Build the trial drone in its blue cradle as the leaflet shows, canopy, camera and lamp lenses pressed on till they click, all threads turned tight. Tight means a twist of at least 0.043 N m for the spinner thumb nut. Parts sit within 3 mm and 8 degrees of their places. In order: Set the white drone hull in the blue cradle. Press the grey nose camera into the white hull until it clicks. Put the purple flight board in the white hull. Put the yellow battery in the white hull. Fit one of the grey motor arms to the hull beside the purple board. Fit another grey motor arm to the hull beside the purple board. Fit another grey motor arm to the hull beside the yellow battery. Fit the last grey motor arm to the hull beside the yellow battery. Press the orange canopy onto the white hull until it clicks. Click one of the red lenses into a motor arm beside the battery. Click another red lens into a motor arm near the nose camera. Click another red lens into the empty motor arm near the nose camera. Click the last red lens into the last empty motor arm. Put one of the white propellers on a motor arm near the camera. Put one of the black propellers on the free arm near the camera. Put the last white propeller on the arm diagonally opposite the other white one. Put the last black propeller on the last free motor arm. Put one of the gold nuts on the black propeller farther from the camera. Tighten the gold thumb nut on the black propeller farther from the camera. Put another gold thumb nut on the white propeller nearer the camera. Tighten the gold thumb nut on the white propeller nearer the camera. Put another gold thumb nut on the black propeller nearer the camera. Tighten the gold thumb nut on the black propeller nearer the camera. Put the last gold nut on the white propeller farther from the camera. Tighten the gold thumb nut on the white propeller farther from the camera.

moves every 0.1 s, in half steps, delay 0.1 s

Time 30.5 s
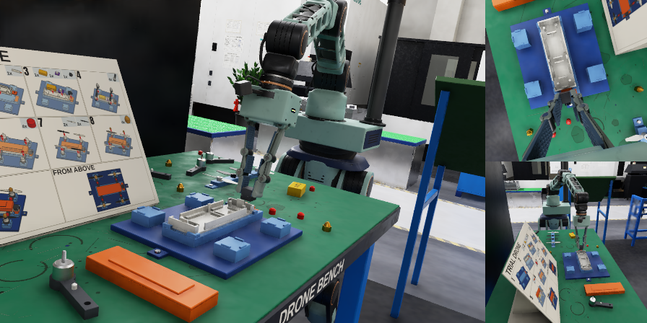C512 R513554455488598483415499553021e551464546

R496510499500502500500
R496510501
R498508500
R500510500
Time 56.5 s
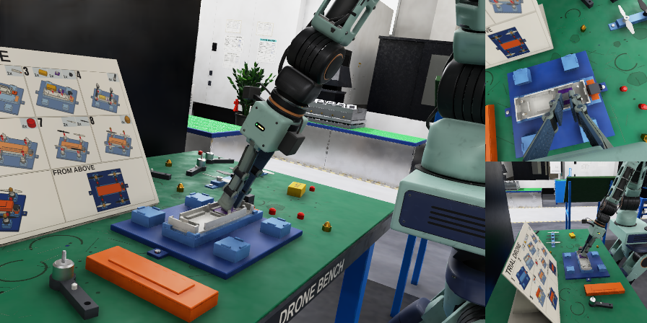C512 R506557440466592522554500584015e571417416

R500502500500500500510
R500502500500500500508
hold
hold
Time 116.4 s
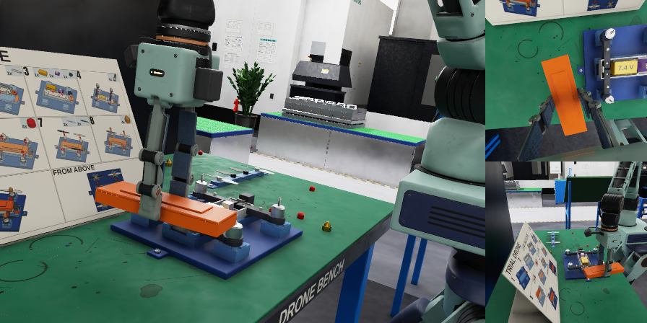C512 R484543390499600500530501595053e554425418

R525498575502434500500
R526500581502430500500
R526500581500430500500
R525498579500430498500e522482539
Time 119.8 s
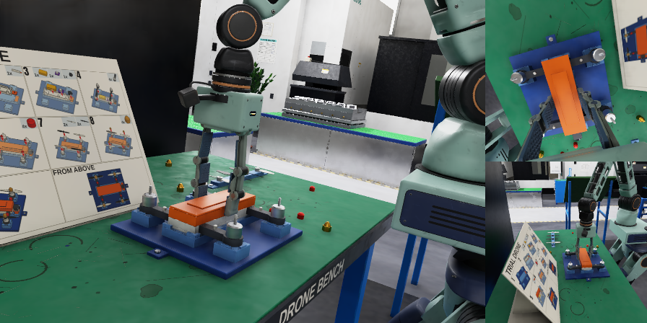C512 R498556433499600500416499554053e555421441

R500532500
hold
R498502500
hold
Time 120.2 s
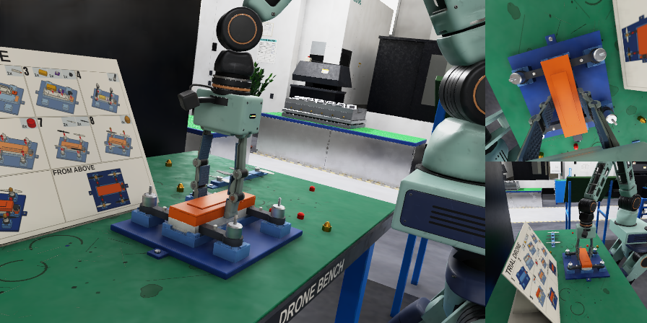C512 R498557433499600500416499554053e555421441

hold
hold
hold
hold
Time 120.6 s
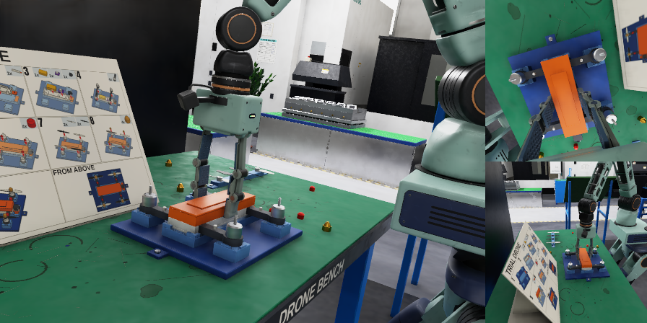C512 R498557433499600500416499554053e555421441

R500500500500500500500
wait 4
R500500500500500500511
hold
hold
hold
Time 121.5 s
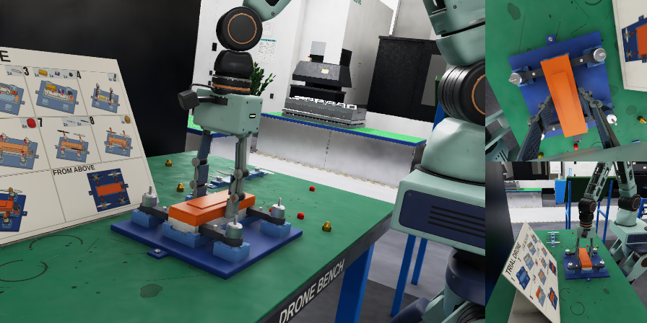C512 R498557433499600500416499554064e555421441

R500490500
R500470502
R505456505
R510454511500504500500
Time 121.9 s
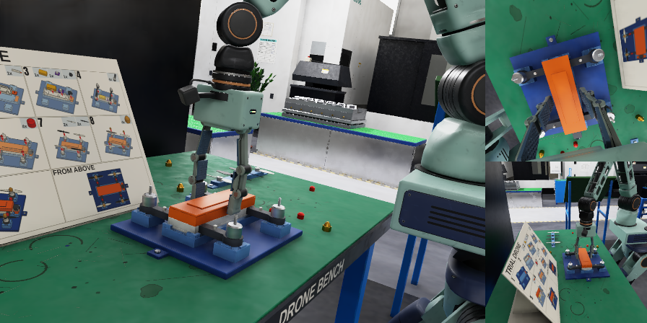C512 R498553433499600500416499554064e560419441

R520464527500512498500
R535478546500520498500
R549492564500528500463
R562506580500536500500
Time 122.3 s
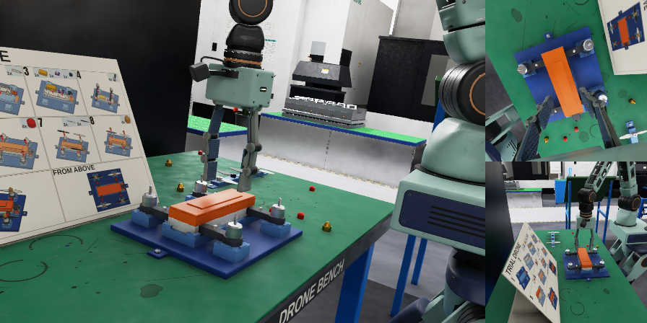C512 R505546441499600500422499563064e569414443

R567514586500540498500
R569518587500540498500
R564524582502536498500
R554530567502530498500
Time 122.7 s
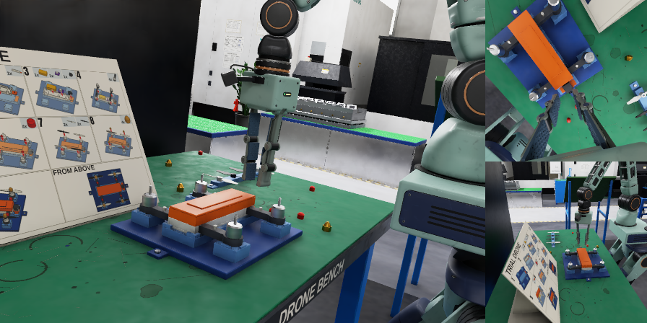C512 R520549459499600499445500583027e575412447

R539538549502522498500
R525544531502514500500
R512540516502508500500
R505528505
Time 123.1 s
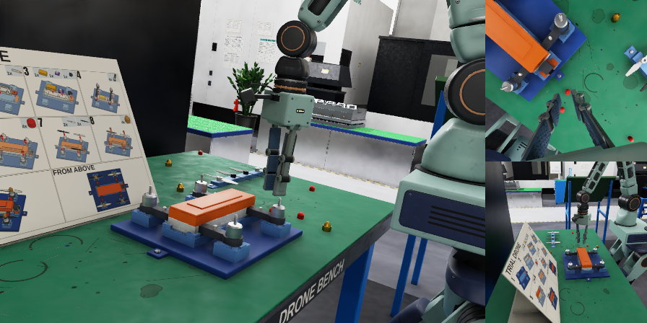C512 R527558469500600500458500591027e570415452

R502516502
R500506500
hold
hold
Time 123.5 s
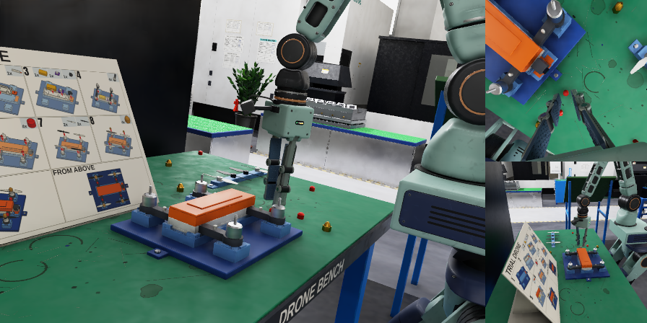C512 R528561469500600500458500591027e568415452

hold
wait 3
R498518500
R498532498498502500500
R498530498
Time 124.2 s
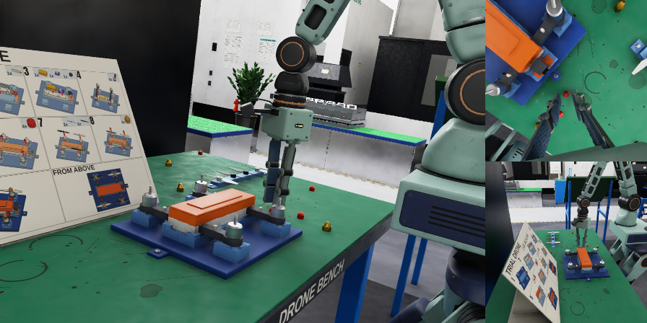C512 R527565469500600500459500591027e565417454

R500520500
hold
hold
R500500500500500500481
